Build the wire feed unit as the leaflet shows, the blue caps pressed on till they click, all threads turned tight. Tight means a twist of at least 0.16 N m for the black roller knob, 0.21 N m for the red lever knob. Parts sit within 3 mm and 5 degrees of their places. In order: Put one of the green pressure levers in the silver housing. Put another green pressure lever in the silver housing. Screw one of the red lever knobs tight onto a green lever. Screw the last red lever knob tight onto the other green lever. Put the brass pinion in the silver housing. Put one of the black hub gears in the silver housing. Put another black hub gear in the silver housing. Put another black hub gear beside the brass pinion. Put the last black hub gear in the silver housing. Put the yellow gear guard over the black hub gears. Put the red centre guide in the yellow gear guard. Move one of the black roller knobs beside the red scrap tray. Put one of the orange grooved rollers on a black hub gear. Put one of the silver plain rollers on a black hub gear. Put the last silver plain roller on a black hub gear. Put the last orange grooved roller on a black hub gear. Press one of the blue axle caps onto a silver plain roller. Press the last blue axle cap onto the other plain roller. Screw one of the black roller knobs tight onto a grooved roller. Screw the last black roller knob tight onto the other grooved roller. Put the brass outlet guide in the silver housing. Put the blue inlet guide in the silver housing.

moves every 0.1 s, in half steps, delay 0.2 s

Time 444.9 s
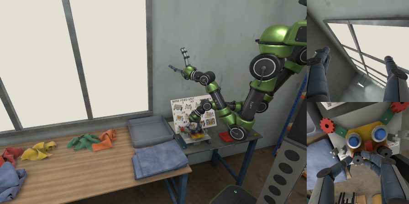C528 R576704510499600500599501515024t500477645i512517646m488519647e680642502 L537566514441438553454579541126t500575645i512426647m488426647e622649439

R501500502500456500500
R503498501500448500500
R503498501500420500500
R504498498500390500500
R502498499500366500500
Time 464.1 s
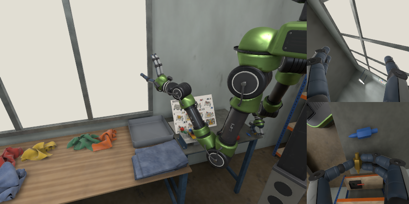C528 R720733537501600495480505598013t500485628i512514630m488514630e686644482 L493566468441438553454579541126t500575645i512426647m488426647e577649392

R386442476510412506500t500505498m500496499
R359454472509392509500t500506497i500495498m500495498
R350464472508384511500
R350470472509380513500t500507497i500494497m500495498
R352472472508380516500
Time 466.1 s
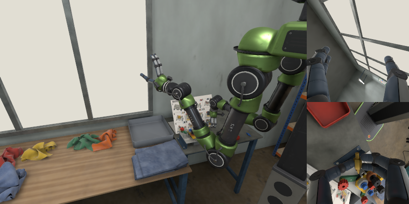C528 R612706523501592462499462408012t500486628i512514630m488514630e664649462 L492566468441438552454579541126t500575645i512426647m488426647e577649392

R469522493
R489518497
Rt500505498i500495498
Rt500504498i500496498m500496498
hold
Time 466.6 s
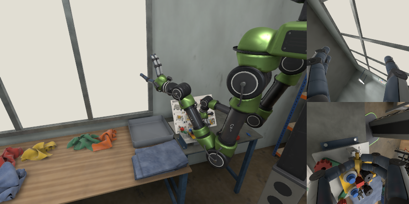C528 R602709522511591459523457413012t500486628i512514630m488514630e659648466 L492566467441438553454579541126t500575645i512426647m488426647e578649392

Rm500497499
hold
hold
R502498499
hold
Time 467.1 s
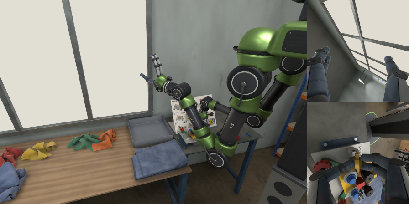C528 R602710522511591459523458412012t500485629i512514630m488514630e659648466 L492566467441438553454579541126t500575645i512426647m488426647e578649392

R503498501
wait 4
R504498500500498500500
R506500499500494500500
R509500500500492500500
R509500500500492500500
R506500499
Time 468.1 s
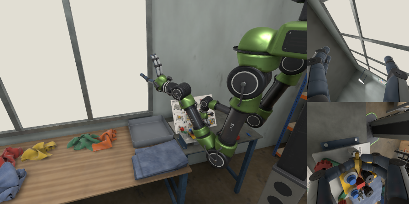C528 R603710523512591459525458413012t500485629i512514630m488514630e659648466 L492566467441438553454579541126t500575645i512426647m488426647e578649392

R504502500
R504506498
R504508498
R502510499
R502510499
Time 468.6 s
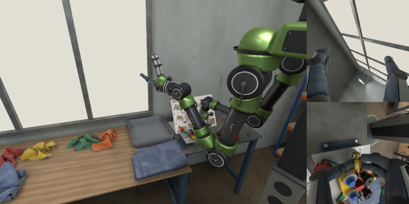C528 R604711523513590459527457414012t500485629i512514630m488514630e660648466 L492566467441438553454579541126t500575645i512426647m488426647e578649392

R502512499
R502512499
R502512499
R502498499t500504498i500495499m500496498
Rt500504498
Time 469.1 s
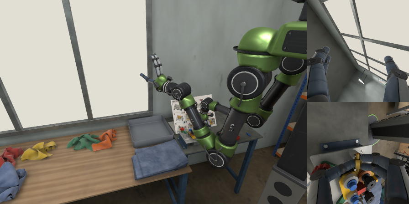C528 R604712523513591460527458414010t500487628i512514629m488513630e660648466 L492566467441438552454579541126t500575645i512426647m488426647e578649392

hold
hold
hold
hold
hold
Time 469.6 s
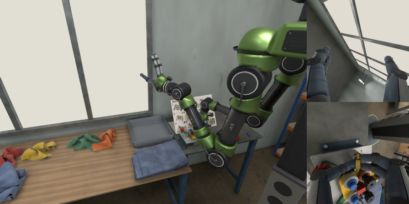C528 R604712523513591460527457414009t500487627i512513630m488513630e660648466 L492566467441438553454579541126t500575645i512426647m488426647e578649392

Rt500501499i500498499m500498499
Rt500499500i500501500m500501500
Rt500498500i500502500m500502500
Rt500497500i500504500m500504500
Rt500496500i500505500m500505500
Rt500495501i500505501m500506501
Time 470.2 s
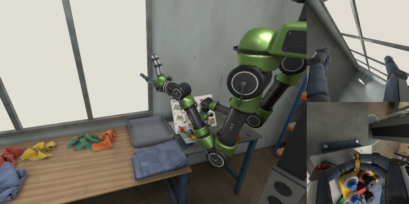C528 R604712523513590459527457414013t500485628i512515630m488515630e660648466 L492566468441438553454579541126t500575645i512426647m488426647e578649392

R501496497t500495501i500504500
R501486493503500501500t500496501i500503500
R502476487505500502500i500502500
R507472478509500504500t500499501m500501500
R507474471512500505500
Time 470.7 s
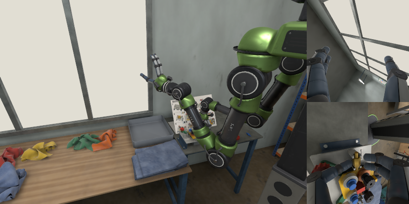C528 R604711522513591460527458413025t500479629i512521630m488520631e660648465 L492566468441438553454579541126t500575645i512426647m488426647e578649392

R507480467512500505500
R507486471512500505500
R506492481
R503496489
hold
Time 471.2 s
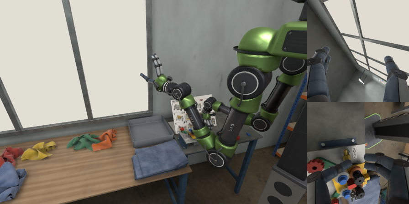C528 R605707517510594468528466410026t500478629i512521630m488521631e666649459 L492566467441438552454579541126t500575645i512426647m488426647e578649392

hold
hold
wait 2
R499504503504500500500
R497508506507500501500
R497512506507500501500
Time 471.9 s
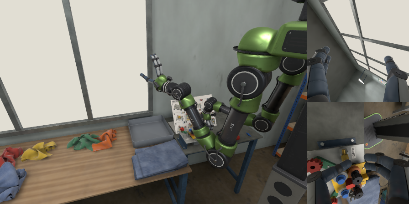C528 R605707517510594468528467410026t500478629i512521630m488521631e666649458 L492566467441438553454579541126t500575645i512426647m488426647e578649392

R498512505
R501508502
R502504499
R503502496
R503502494t500499501
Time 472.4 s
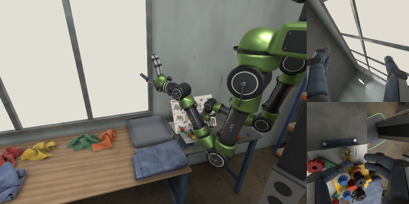C528 R604709518510595471528470409025t500479629i512521630m488521631e666649458 L492566467441438553454579541126t500575645i512426647m488426647e578649392

Rt500498501
R503502496
R502502499493500499500
R502500499486500494500t500498501
R501498502476500492500
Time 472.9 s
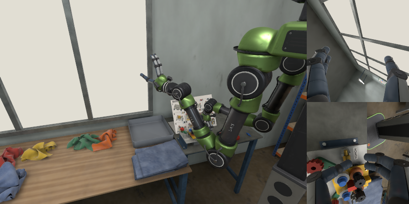C528 R604709517509595471528470409025t500479629i512521630m488521631e667649458 L492566467441438552454579541126t500575645i512426647m488426647e578649392

R499496503472500490500
R499498503478500493500
R501498502487500496500t500497502
R502498499
R504494498
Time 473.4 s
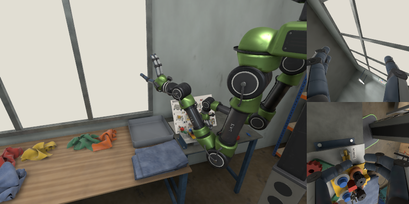C528 R604709518513590459527457414025t500479629i512521630m488521631e661648464 L492566468441438553454579541126t500575645i512426647m488426647e577649392

R504490498t500496502
R504486498t500497501
R502488499
Rt500501499
Rt500502499
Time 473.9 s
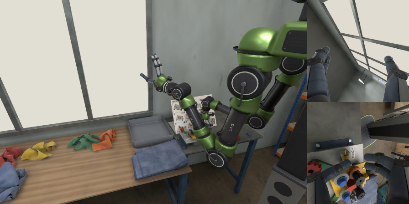C528 R604707518514589457527455415029t500476631i512521630m488521631e661648464 L492566467441438553454579541126t500575645i512426647m488426647e578649392

Rt500502499
hold
R502498499
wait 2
R514484502503506501500
R535474506505514502500
R578478515511534503500
